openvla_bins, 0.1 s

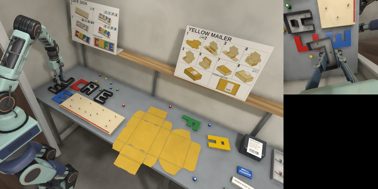R -620 -114 1380, -5 76 65, -39 59 -71, 31. Base. Camera 1760, 5 -75 -66

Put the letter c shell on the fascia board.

131 129 124 127 137 136 36 128 128 128
